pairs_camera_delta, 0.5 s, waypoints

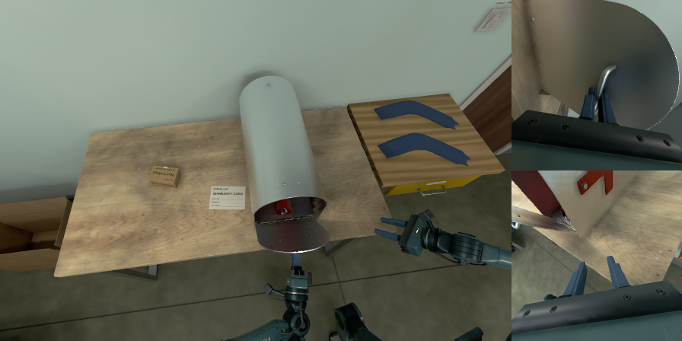R 414 182 776, -59 -7 81, 61 -69 38, 38. L 129 238 752, 7 -92 39, 0 -39 -92, 8. Base. Camera 1728, -1 -49 -87

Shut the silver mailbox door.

R: position x=+0 y=-1 z=+0 rotation rx=+0.0 ry=+0.1 rz=+0.0 | L: position x=-8 y=-76 z=-5 rotation rx=-11.9 ry=+2.0 rz=-0.8 grip=-8 | base forward=+0 left=+0 turn_left=+0.0
